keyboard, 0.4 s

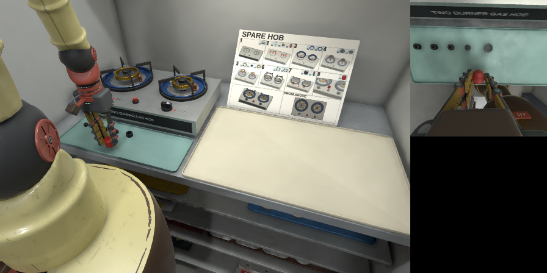R -325 522 597, 0 100 -1, 97 0 -26, 30. Base. Camera 1381, -1 66 75, 100 1 0

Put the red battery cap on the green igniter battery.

> r11 w2 q1 x9
